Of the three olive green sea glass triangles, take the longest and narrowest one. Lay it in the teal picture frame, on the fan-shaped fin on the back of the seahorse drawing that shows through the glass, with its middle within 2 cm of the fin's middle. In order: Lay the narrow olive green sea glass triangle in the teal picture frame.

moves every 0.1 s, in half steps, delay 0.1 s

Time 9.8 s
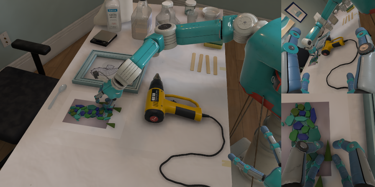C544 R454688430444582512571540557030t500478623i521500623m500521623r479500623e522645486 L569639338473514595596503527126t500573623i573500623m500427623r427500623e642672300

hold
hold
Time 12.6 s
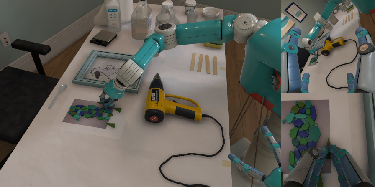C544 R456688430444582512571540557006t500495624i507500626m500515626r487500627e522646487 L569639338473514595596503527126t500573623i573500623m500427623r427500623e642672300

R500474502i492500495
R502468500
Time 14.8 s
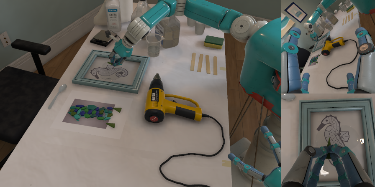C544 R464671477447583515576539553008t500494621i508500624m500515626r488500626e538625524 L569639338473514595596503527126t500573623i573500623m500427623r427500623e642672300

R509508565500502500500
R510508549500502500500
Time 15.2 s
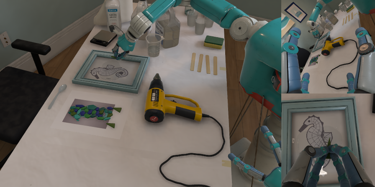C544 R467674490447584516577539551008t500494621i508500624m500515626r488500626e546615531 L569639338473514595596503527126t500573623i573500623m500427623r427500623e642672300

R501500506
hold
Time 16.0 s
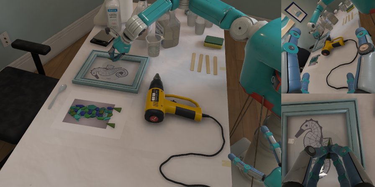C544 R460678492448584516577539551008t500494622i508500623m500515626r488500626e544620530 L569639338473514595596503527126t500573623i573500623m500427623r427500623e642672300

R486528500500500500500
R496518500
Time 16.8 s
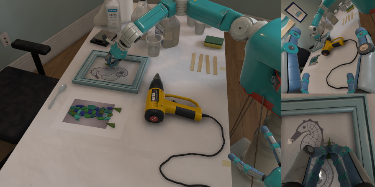C544 R457686491448584516577538551008t500493621i508500623m500515627r488500626e541627528 L569639338473514595596503527126t500573623i573500623m500427623r427500623e642672300

hold
hold
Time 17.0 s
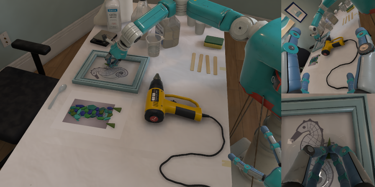C544 R457686491448584516577538551008t500493621i508500623m500515627r488500626e541627528 L569639338473514595596503527126t500573623i573500623m500427623r427500623e642672300

Rt500499500i499500499m500488494r509500494
Rt500490501i509500501m500497496r501500496
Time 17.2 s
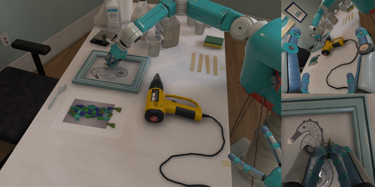C544 R457686491448584516577538551009t500493621i508500623m500515627r488500626e541627528 L569639338473514595596503527126t500573623i573500623m500427623r427500623e642672300

R500496502t500481502i519500502m500506497r491500497
Rt500481501i521500501m500509497r488500498
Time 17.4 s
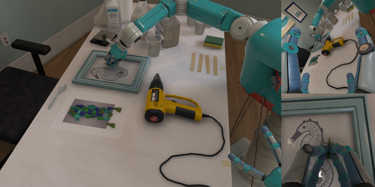C544 R457686491448584516577538551014t500488621i511500623m500516625r487500625e541627528 L569639338473514595596503527126t500573623i573500623m500427623r427500623e642672300

Ri514500500m500510498r487500499
Rt500495500m500507499r492500500
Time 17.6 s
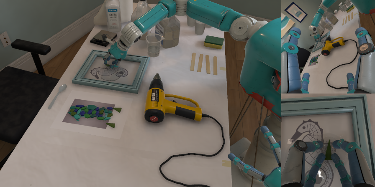C544 R457685491448584516577538551032t500475622i524500624m500520623r480500623e541627528 L569639338473514595596503527126t500573623i573500623m500427623r427500623e642672300

Rt500500501i501500499m500503500r497500500
hold
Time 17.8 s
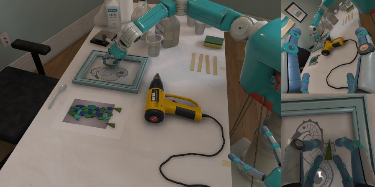C544 R457685491448584516577538551039t500472622i527500624m500524623r475500623e541627528 L569639338473514595596503527126t500573623i573500623m500427623r427500623e642672300

Ri499500500
Rt500501500i499500500
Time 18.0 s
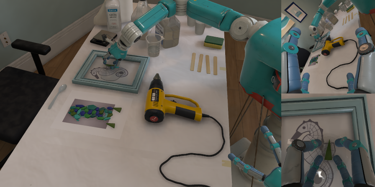C544 R457685491448584516577538551038t500473623i527500623m500525623r475500623e541627528 L569639338473514595596503527126t500573623i573500623m500427623r427500623e642672300

hold
R500496502t500501500i499500500
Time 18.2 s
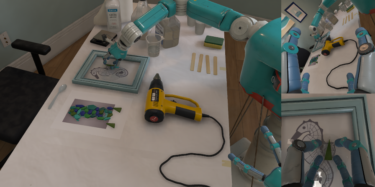C544 R457685491448584516577538551038t500474623i527500623m500525623r475500623e541627528 L569639338473514595596503527126t500573623i573500623m500427623r427500623e642672300

R498494502i499500500
hold
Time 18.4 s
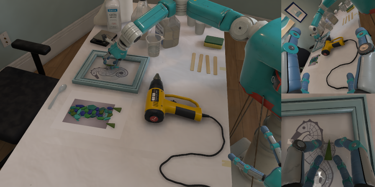C544 R457685492448584516577538551037t500474623i526500623m500525623r475500623e541627528 L569639338473514595596503527126t500573623i573500623m500427623r427500623e642672300

R500494500t500501500i499500500
R498494500
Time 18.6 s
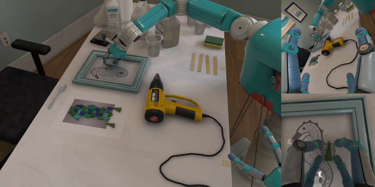C544 R456685492448584516577538551037t500475623i526500623m500525623r475500623e541627528 L569639338473514595596503527126t500573623i573500623m500427623r427500623e642672300

R498490500t500491500i508500500m500509500r491500500
R502484500t500488500i511500500m500512500r488500500
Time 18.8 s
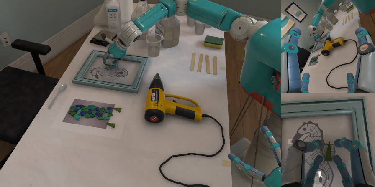C544 R456685492448584516577538551037t500475623i525500623m500525623r475500623e541627528 L569639338473514595596503527126t500573623i573500623m500427623r427500623e642672300

R504474502
R508464499
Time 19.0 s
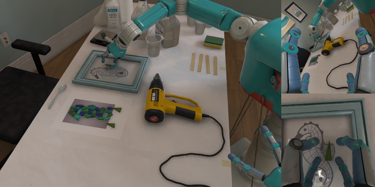C544 R456683492448584516577538551053t500466623i532500623m500533623r467500623e541626528 L569639338473514595596503527126t500573623i573500623m500427623r427500623e642672300

R516454496
R524444495
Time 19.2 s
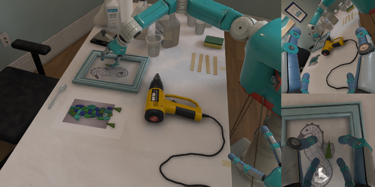C544 R457679491448584516577539551059t500463623i536500623m500536623r464500623e541624528 L569639338473514595596503527126t500573623i573500623m500427623r427500623e642672300

R533442492
R541442489
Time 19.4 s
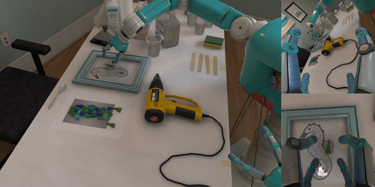C544 R460673491447584516577539551060t500463623i536500623m500537623r463500623e543621529 L569639338473514595596503527126t500573623i573500623m500427623r427500623e642672300

R545448489
R543458489
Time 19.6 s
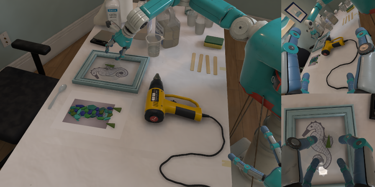C544 R464667489447584516577539551060t500463623i536500623m500537623r463500623e545616530 L569639338473514595596503527126t500573623i573500623m500427623r427500623e642672300

R535468492
R526478495
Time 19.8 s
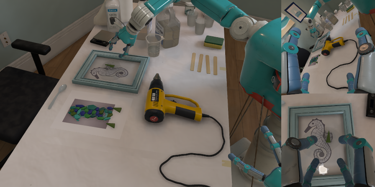C544 R469663488447584516577539551060t500463623i536500623m500537623r463500623e547612531 L569639338473514595596503527126t500573623i573500623m500427623r427500623e642672300

R516486498
R508494499
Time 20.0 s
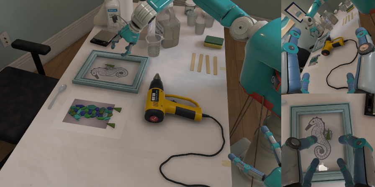C544 R471661487448584516577539551060t500463623i536500623m500537623r463500623e549609531 L569639338473514595596503527126t500573623i573500623m500427623r427500623e642672300

hold
hold
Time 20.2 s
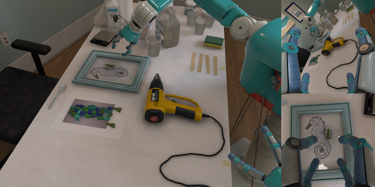C544 R472661487448584516577539551060t500463623i536500623m500537623r463500623e549609532 L569639338473514595596503527126t500573623i573500623m500427623r427500623e642672300

hold
hold
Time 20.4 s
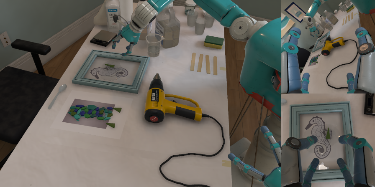C544 R472661487448584516577539551060t500463623i536500623m500537623r463500623e549609532 L569639338473514595596503527126t500573623i573500623m500427623r427500623e642672300

hold
hold
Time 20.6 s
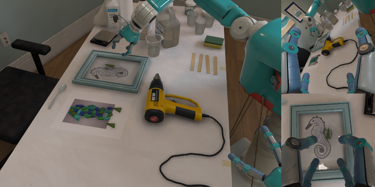C544 R472661487448584516577539551060t500463623i536500623m500537623r463500623e549609532 L569639338473514595596503527126t500573623i573500623m500427623r427500623e642672300

hold
hold
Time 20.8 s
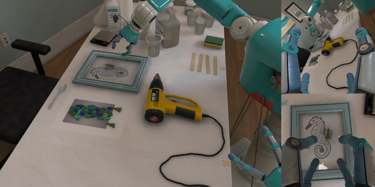C544 R472661487448584516577539551060t500463623i536500623m500537623r463500623e549609532 L569639338473514595596503527126t500573623i573500623m500427623r427500623e642672300

hold
hold
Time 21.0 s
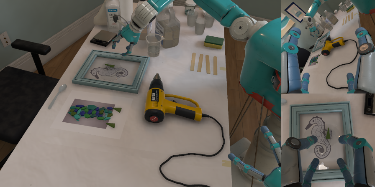C544 R472661487448584516577539551060t500463623i536500623m500537623r463500623e549609532 L569639338473514595596503527126t500573623i573500623m500427623r427500623e642672300

hold
hold
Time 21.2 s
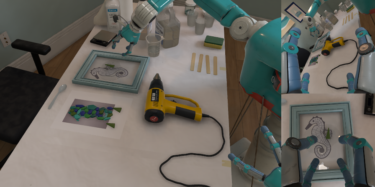C544 R472661487448584516577539551060t500463623i536500623m500537623r463500623e549609532 L569639338473514595596503527126t500573623i573500623m500427623r427500623e642672300

hold
hold
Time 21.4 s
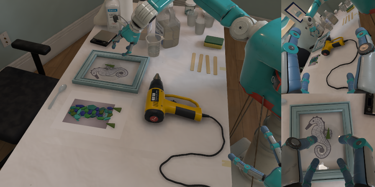C544 R472661487448584516577539551060t500463623i536500623m500537623r463500623e549609532 L569639338473514595596503527126t500573623i573500623m500427623r427500623e642672300

hold
hold
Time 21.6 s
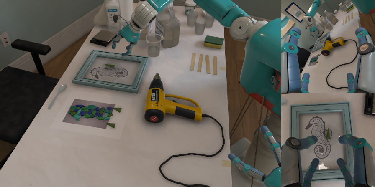C544 R472661487448584516577539551060t500463623i536500623m500537623r463500623e549609532 L569639338473514595596503527126t500573623i573500623m500427623r427500623e642672300

done
